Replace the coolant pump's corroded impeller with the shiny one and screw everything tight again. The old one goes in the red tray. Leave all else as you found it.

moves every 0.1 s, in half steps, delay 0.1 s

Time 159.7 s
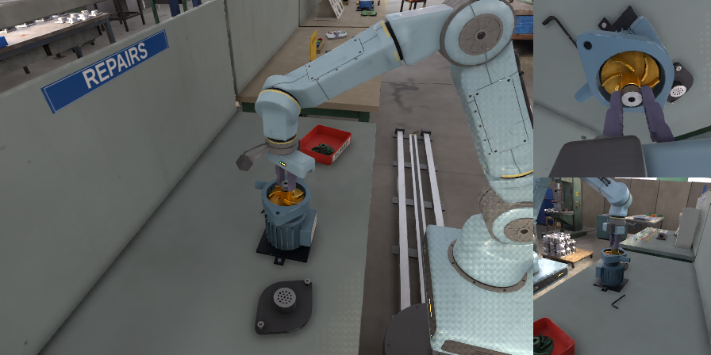C537 R506617400500600501551501414022e579535388

R510500500497606499500
R511500498499606498500
R511500498499598498500
R506500498500562500500
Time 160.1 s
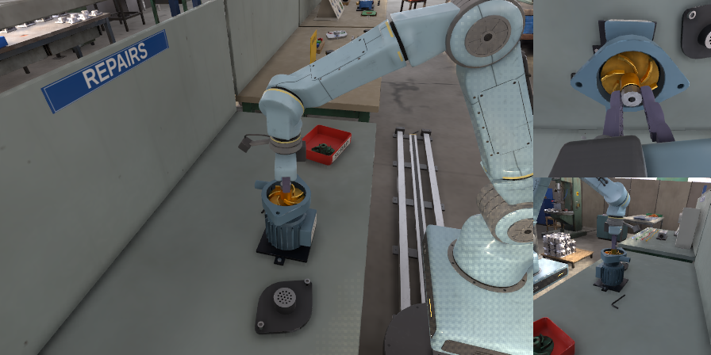C537 R508617400500600500476500403022e580534384

R502500499500522500500
hold
hold
R500500500500500500510
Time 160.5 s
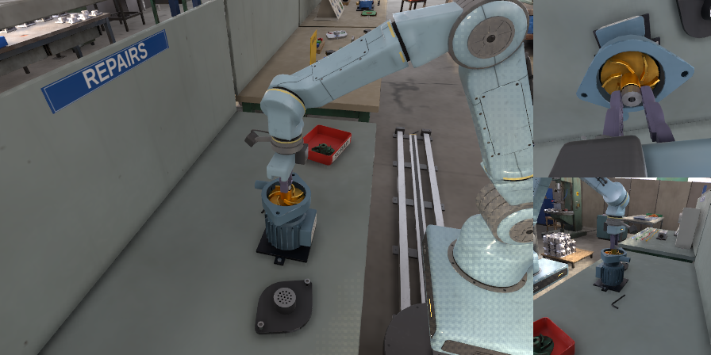C537 R508617400500600500466500406022e580534384

R499500503500492500509
R496500505500454500500
R490500507498416501500
R488500503498398501500
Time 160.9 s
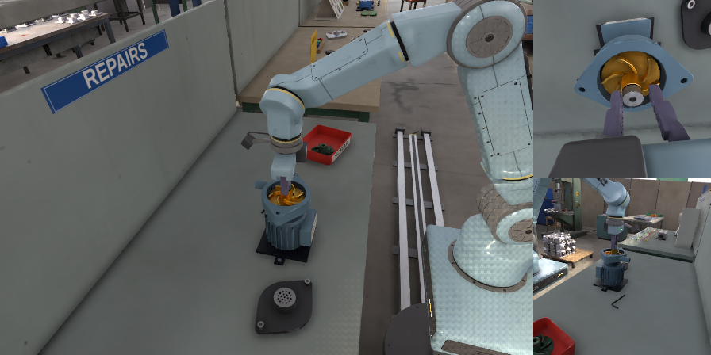C537 R507617401500600500498500400031e580535385

R487500499500392500500
R487502495501390502500e492506524
R487502492500392500500e495506525
R490500490500392500500
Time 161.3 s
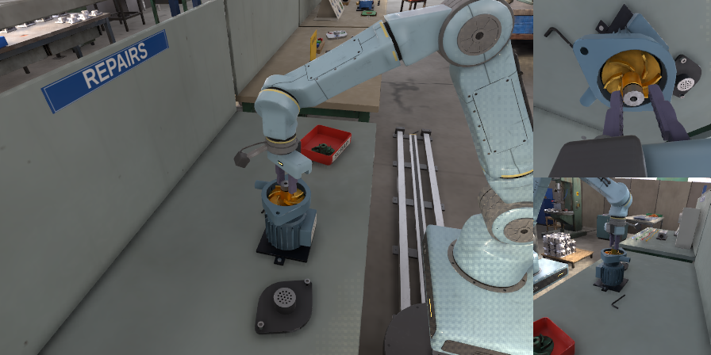C537 R505617400500600500565500424031e579535389

R493500486500392500500
R495500486500392500500
R498500487501392502500
R501500487501392502500
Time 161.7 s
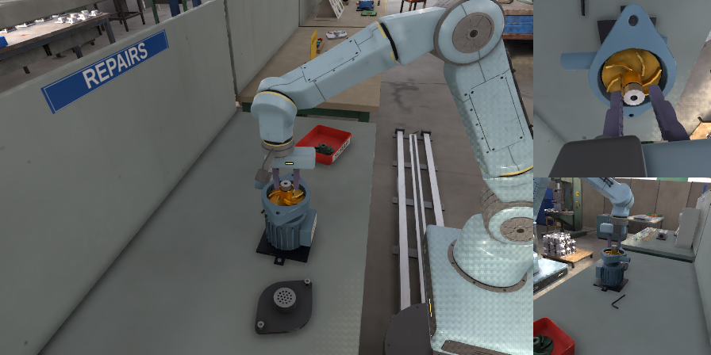C537 R503617397500600500600500507031e578536394

R505500487500390500500
R507502486500390500500e506502523
R509500489500390500500
R512500492500392500500
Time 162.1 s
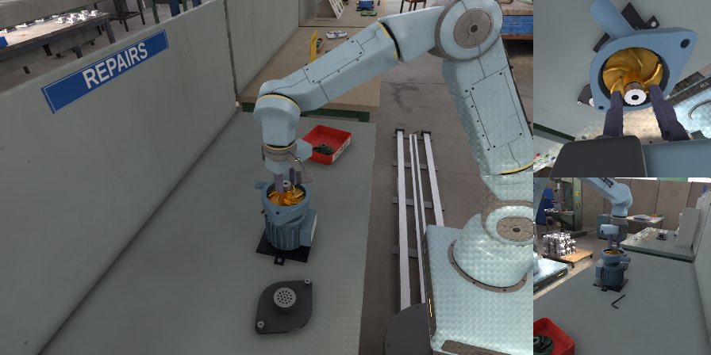C537 R505617394500600500562500579031e580537398

R513500494499392503500
R514500495499392503500
R514498500501392502500
R513500501500394500500
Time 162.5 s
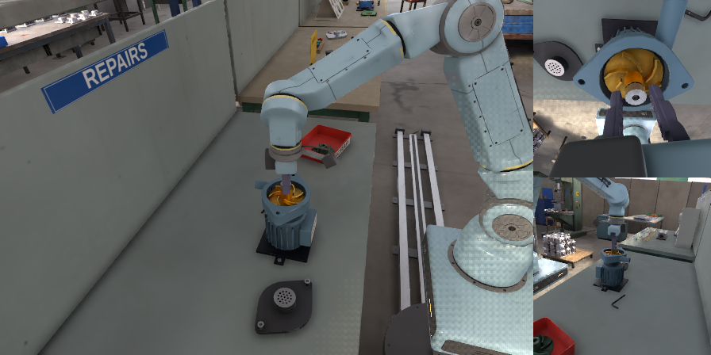C537 R507618393500600500485500599031e582536401

R512500507500396500500e509504530
R510500508501398502500e510504532
R510500510501396502500
R510502510500396500500
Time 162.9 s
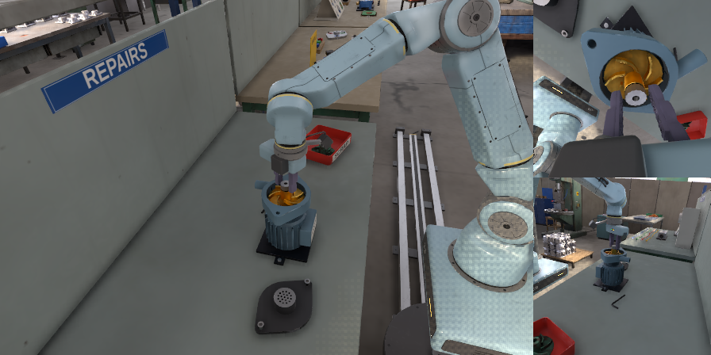C537 R510618395500600501419500558031e584537408

R503502512498396501500
R499500513499396503500
R495500511501414502485
R496500505500452500500
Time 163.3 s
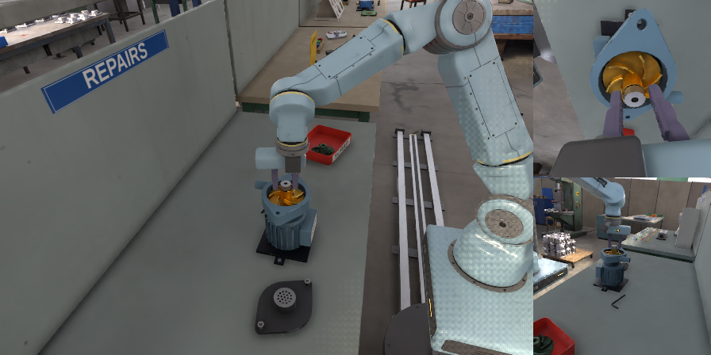C537 R510618397500600500401500488030e585540414

R497500499500504500500
R499500496500558500500
R499500491499592498500e499492477
R499500491499604498493e498492475
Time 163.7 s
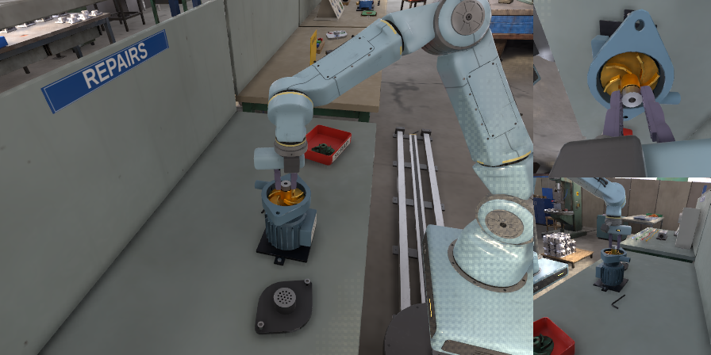C537 R509618397500600500401500511022e584539413

R496500491499606498504
R496500493501604497500
R496500493501606497500
R494500495499606498500
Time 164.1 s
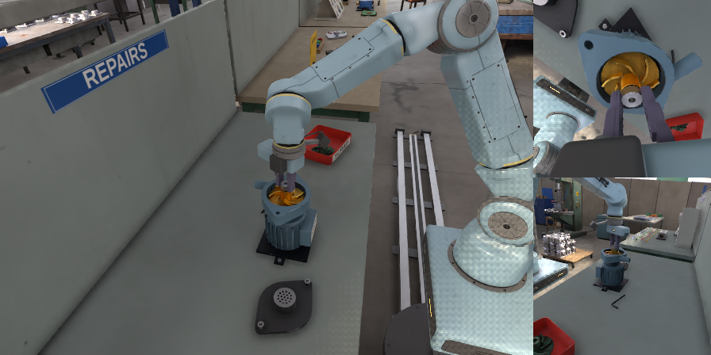C537 R508618395499600500446499584022e583537405

R495500496499606498500
R494500499498604497500e490500482
R494500499498606497500
R496500501498608497500
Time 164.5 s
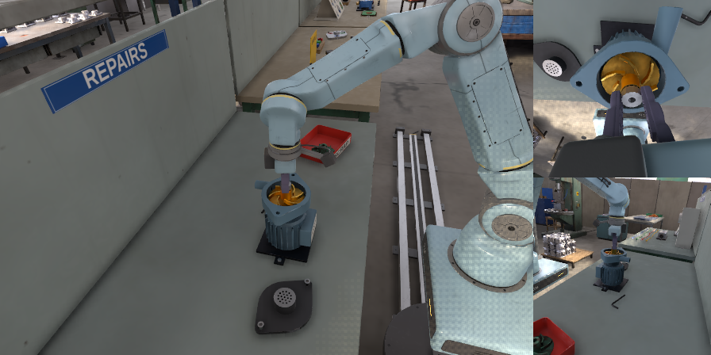C537 R506618395499600501523500597022e581536400

R497500502498608497500
R498500504498610497500
R499500506498612497500e493500486
R499500506499610498500
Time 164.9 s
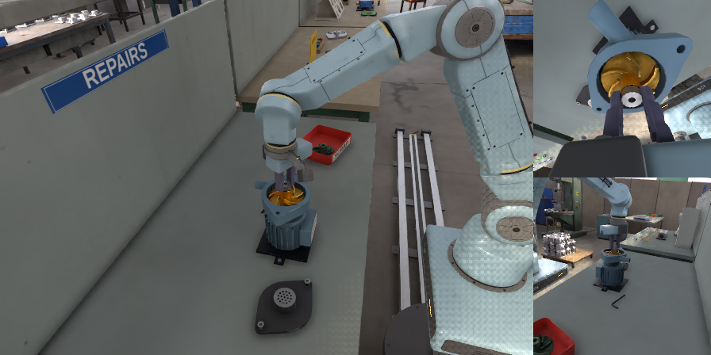C537 R504618396499600501587500549022e580536396

R502500506499612498500
R503500505499610498500
R504500507498612497500
R506500505496610498500
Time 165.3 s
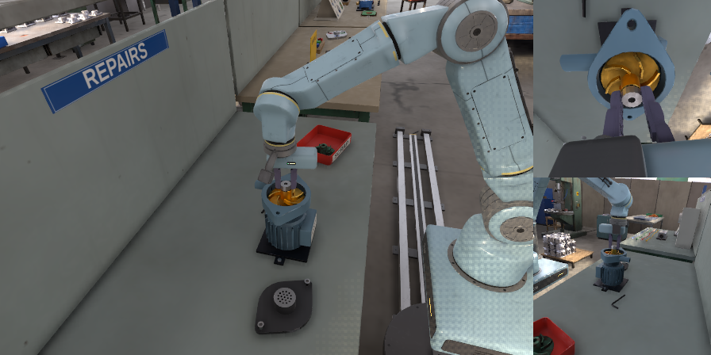C537 R504618399500600501595500467022e579536391

R508500504499610498500e504496488
R509500503499608498500
R508500502499604498500
R510500500499604498500
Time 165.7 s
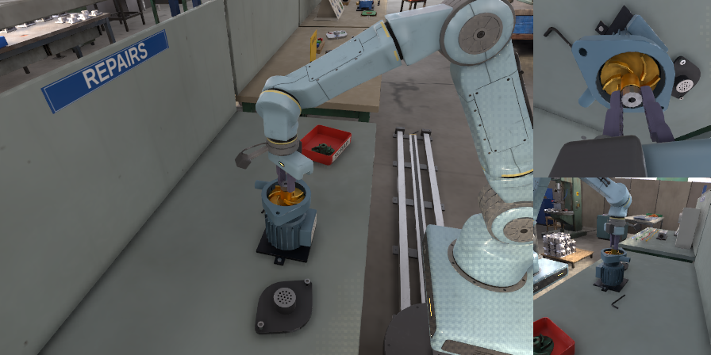C537 R506618400500600500541500409022e579535388

R509500499499606498500
R511500498500606500500
R508498497500588500500
R503498498500548500500
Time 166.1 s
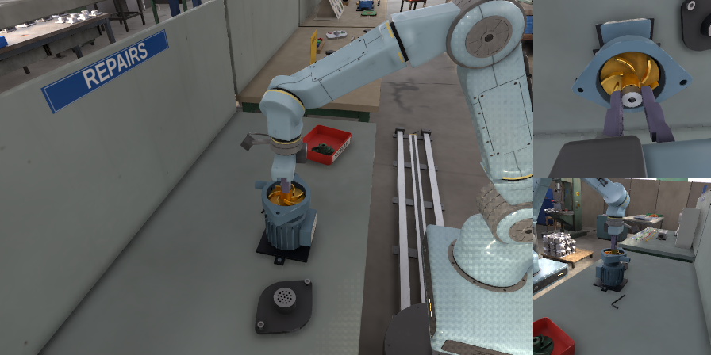C537 R508618400500600500467500405022e580534383

hold
hold
R500498500500500500510
R499498503500492500509
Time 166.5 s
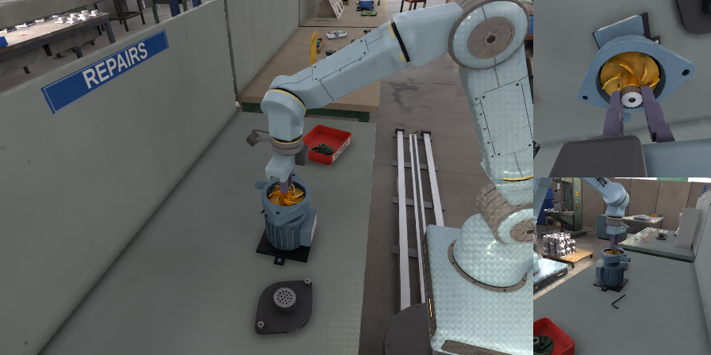C537 R508618400500600500461500408024e580534383

R496498505498456501500
R491500508500416500500
R489500505500400500500e495506528
R487500499500396500500
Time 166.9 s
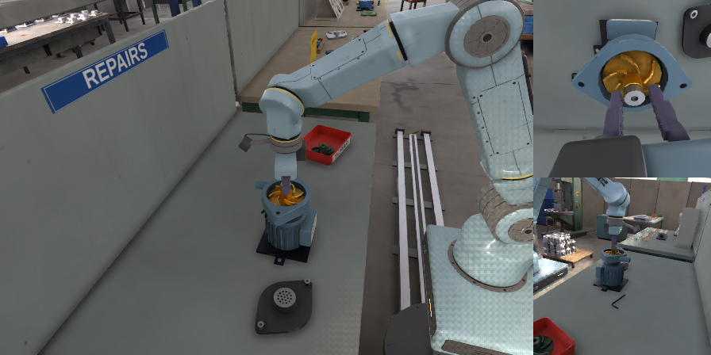C537 R507617401500600500513500401031e580535387

R488500496500396500500
R487502492500392500500
R489502491500392500500
R492500488498392501500
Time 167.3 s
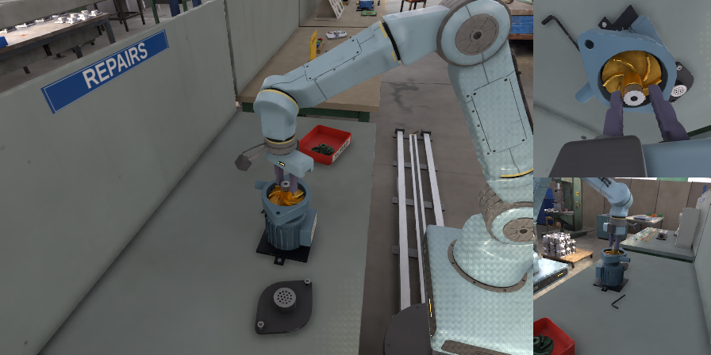C537 R504617400500600500581500441031e578536391

R494500485498390501500
R497500485501390502500
R500500486501392502500
R504500485500392500500e505502521
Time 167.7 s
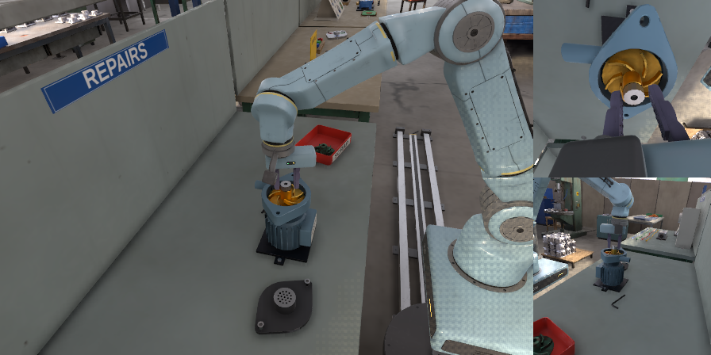C537 R503617396500600500598500521031e578536394

R507502488500392500500e506502523
R508502490501392502500e508500519
R510500490501392502500e510498518
R513498494500392500500e511498519
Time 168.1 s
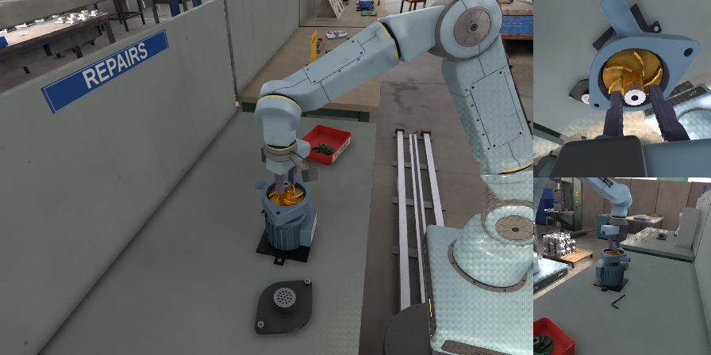C537 R505618394500600500551500586031e580537398

R514500495500392500500e512500521
R513500498501394502500
R513500501499394503500
R512500504498396501500
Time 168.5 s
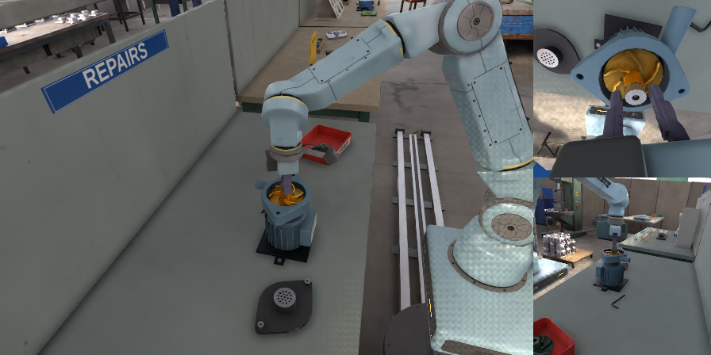C537 R508618393500600500472500596031e583537403

R512500507500396500500
R510500508501398502500
R510500510501396502500
R506500513501396502500e506510537
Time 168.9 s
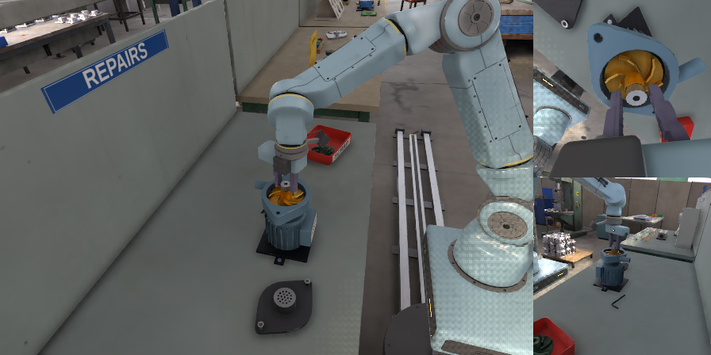C537 R510618395500600500412500548031e585537408

R499500513500396500500
R496500512498410501479
R496500505498450501500
R498500501500484500500
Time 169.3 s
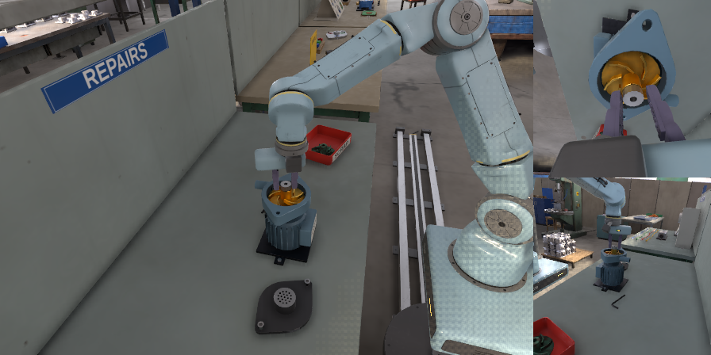C537 R510618397500600500401500488023e584540415

hold
hold
hold
hold
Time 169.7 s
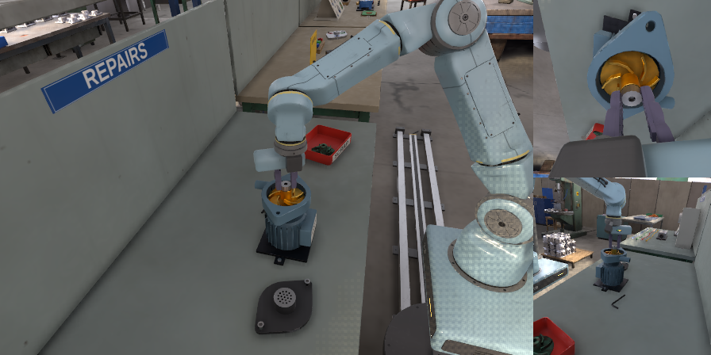C537 R509618397500600500401500486022e584540415

R501500494500546500500
R500500490499590498500
R498500489499604498500
R498500489501606497500
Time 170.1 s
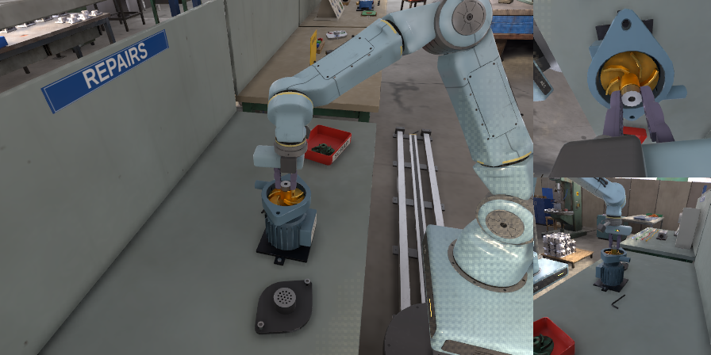C537 R509618396499600500407499538022e584538410

R496500491501606497500e494494473
R496500493499606498500
R494500495499606498500
R495500496498600497500
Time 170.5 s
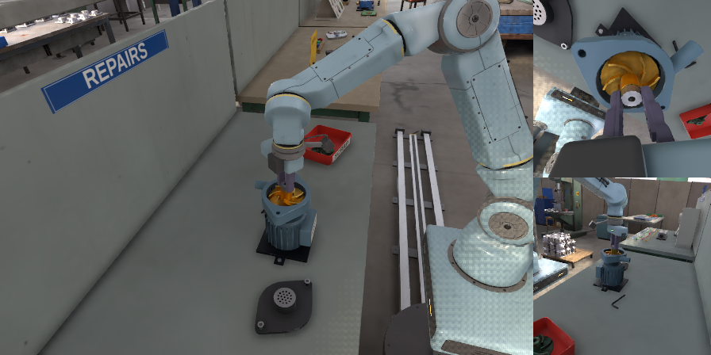C537 R508618395499600501462499592022e583537404

R496500498498578497500
R499500498499550498500
R501500497499538498500
R502500499499536498500
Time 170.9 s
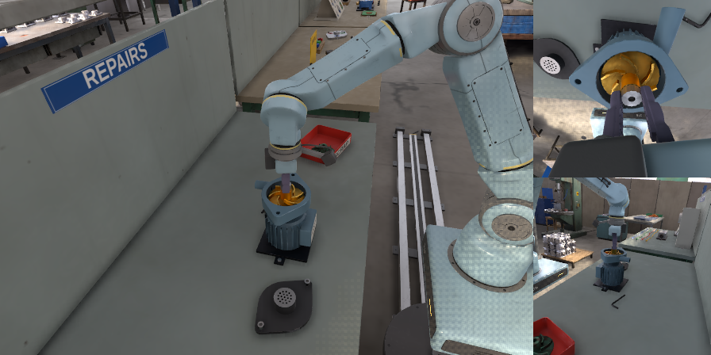C537 R506618395499600501506499600022e582536401

R502500499499536498500
R502500499499536498500
R502500499499536498500
R502500499499534498500
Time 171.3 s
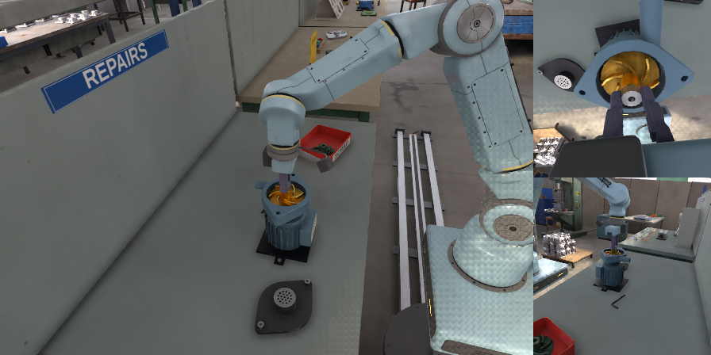C537 R506618395499600501532499595022e581536399

R502500499498534497500
R502500499498536497500e497502502
R502500499499536498500
R500500500499540498500
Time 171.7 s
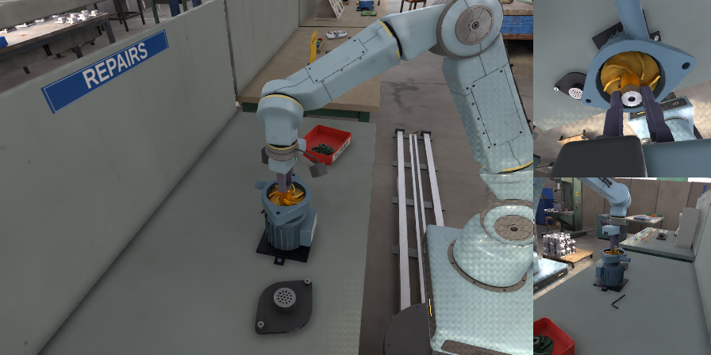C537 R505618395500600501556500583022e580536398

R499500503499564498500
R498500504499592498500
R499500506499604498500
R500500507497604499500
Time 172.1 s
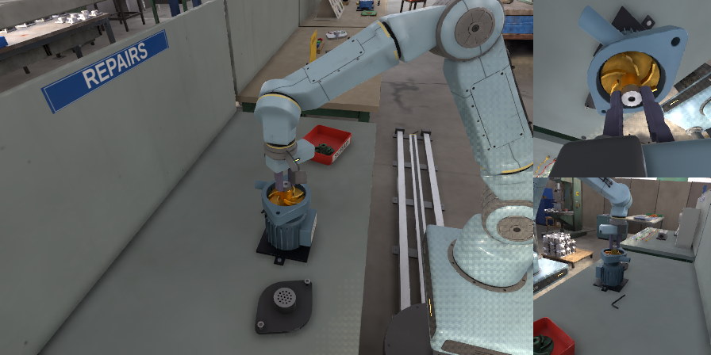C537 R504618396500600501593500536022e579536395

R502500506497596499500
R503500505499582498500
R504500502499556498500
R503500501499528498500
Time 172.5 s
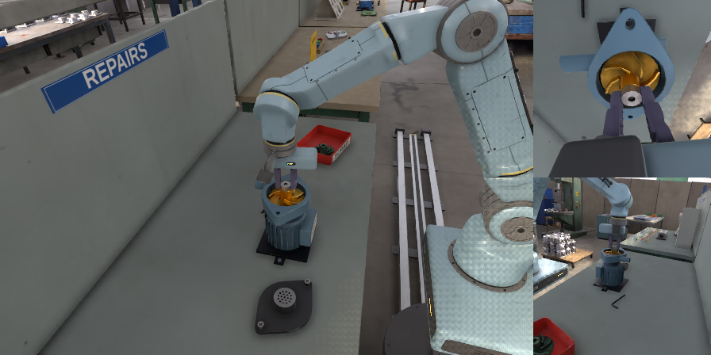C537 R504618398500600501598500478022e579536392

R503500498499516498500
R503500498499512498500e502502506
R503500498497512499500
R502500499497514499500
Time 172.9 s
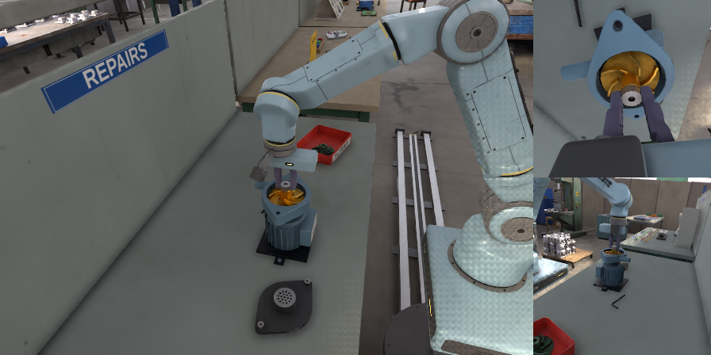C537 R504618398500600500595501468022e579536392

R503500501499524498500
R503500501499534498500
R503500501499538498500
R503500501499538498500
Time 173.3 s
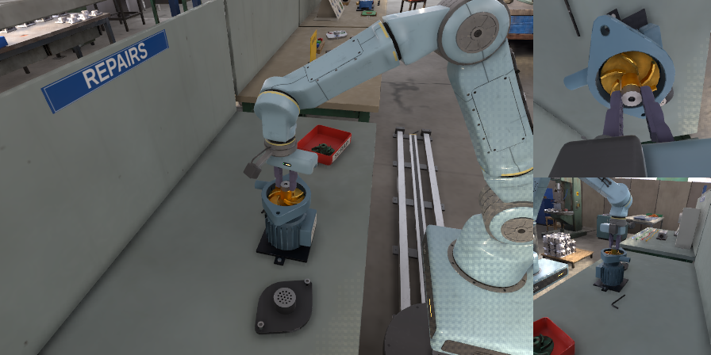C537 R504618399500600500587501450022e579536391

R504500499499538498500
R504500499499536498500
R500500500500496500500
hold
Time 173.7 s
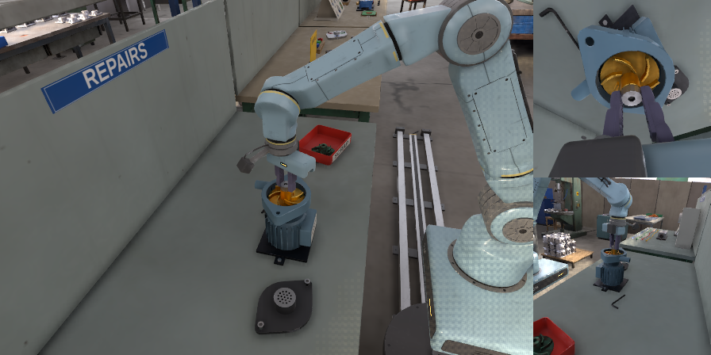C537 R505618399500600500575500434022e579536390

hold
hold
hold
R500500500500508500500
R501500502500518500500
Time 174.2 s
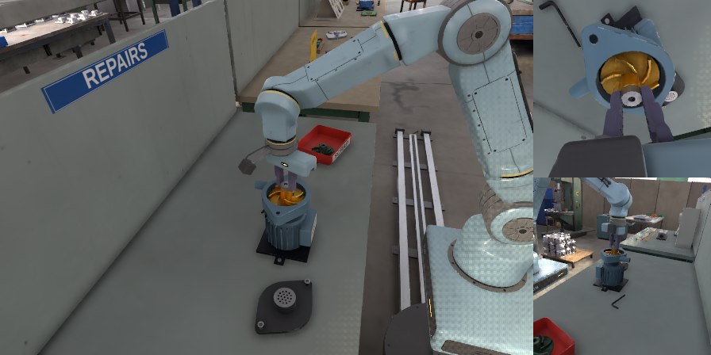C537 R505618399500600500576500435022e579536390

R501500502500526500500
R503500501500526500500
R501500502500518500500
hold
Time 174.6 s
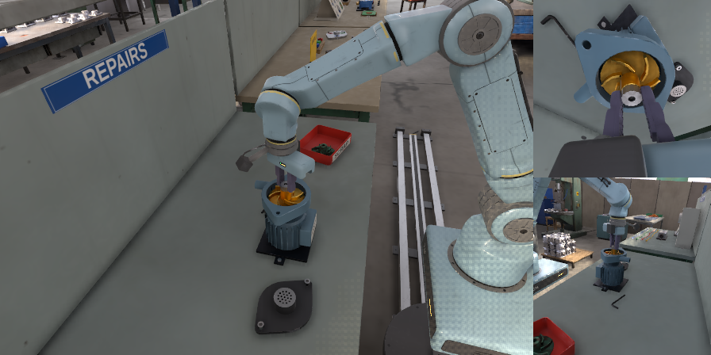C537 R505618400500600500566500425022e579535389

hold
R500500500500502500510
hold
hold
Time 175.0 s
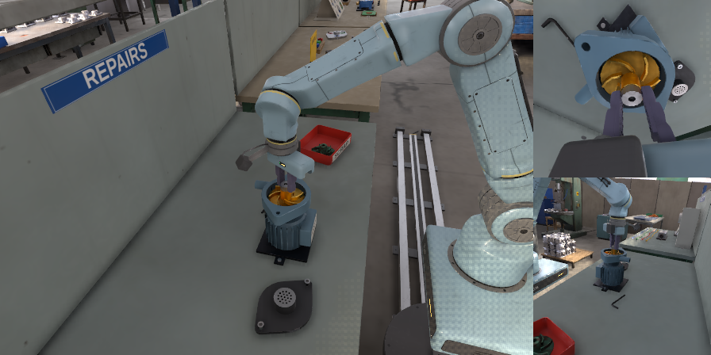C537 R505618400500600500565500424032e579535389

R500500500
R498496501500498500500
R496478501500486500500
R493462497500472500500
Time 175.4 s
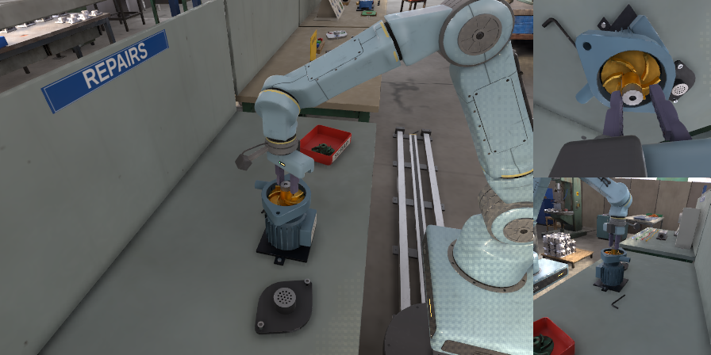C537 R504616400500600500568500427033e579535389

R492464481500464500500
R489480462500460500525
R486496432500450500500
R484512409500438500500
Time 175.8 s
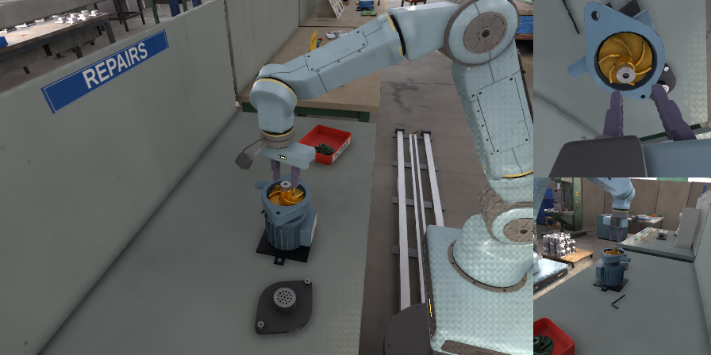C537 R502611391500600500588500452046e579535388

R484528398500432500500
R484540398500428500500
R484552402500428500500e461522488
R488564407500430500500
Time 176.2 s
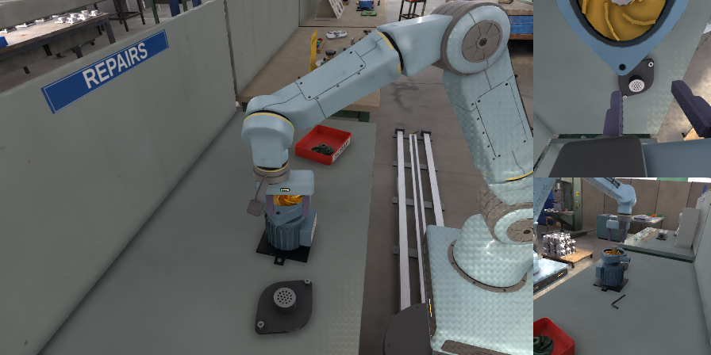C537 R499617372500600500600500498058e575537384

R492572414498432501500
R495574418498434501500
R498576422500436500500
R499572428500442500500
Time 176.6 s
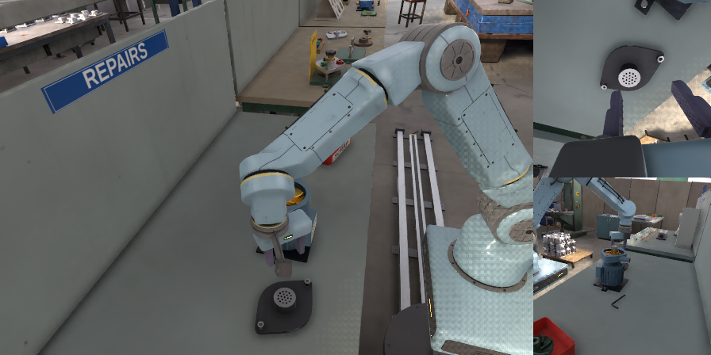C537 R497633353500600500588500548058e565544381

R501558448498460501500
R500544476498478501500
R500524490500492500500
hold
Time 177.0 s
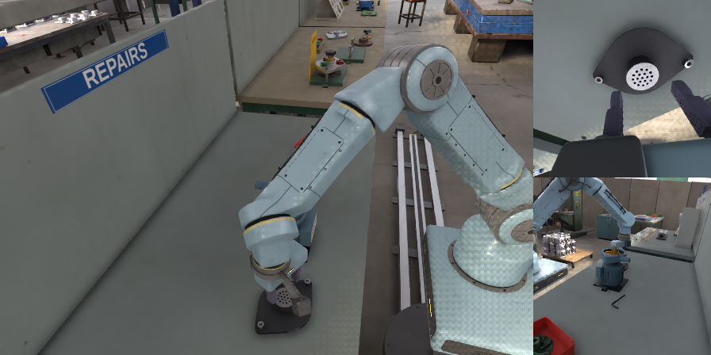C537 R497645344500600500572500569058e557550378

hold
hold
R499518503
R499536503501502502500
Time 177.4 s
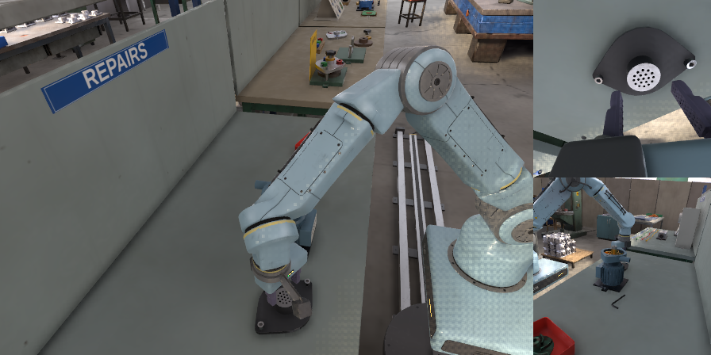C537 R497647344500600500572500569058e556551377

R499540503e482518502
R501534502500502500500
R499532503
R500528500
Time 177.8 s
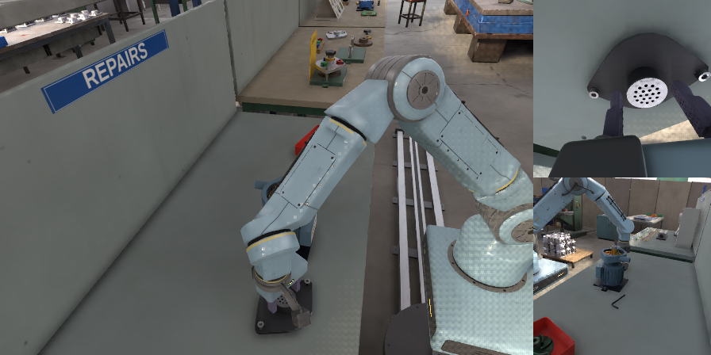C537 R497655344500600500573500568058e552555377

R504516502
R506504505
R506500505
R502500503
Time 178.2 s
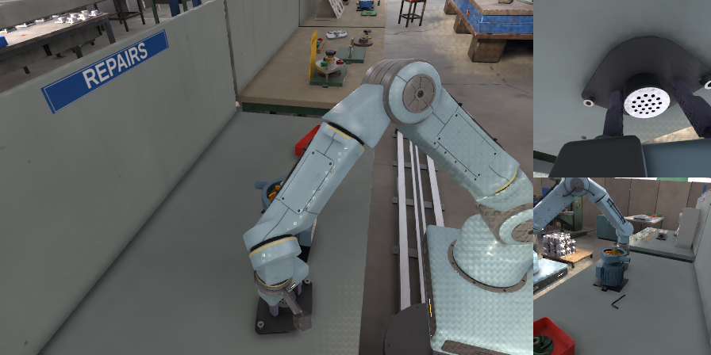C537 R498657345500600500573500568058e552555378

hold
R500500500500500500472
R500500500
hold
hold
